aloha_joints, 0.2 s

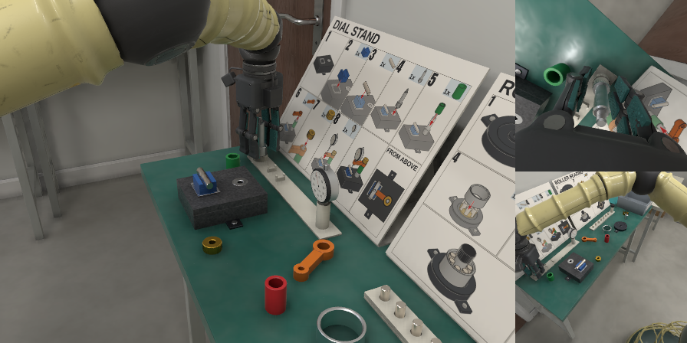R joints 110 11 61 74 -63 -73 -50, 857 71 39, 0 0 -100, 97 24 0, 42. Torso joints 486. Camera 450 -730 460, 39 79 -48, 89 -45 -1
[1.921, 0.190, 1.068, 1.300, -1.102, -1.275, -0.866, 0.38, 0.486]

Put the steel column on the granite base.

[1.920, 0.189, 1.067, 1.297, -1.101, -1.275, -0.867, 0.38, 0.486]
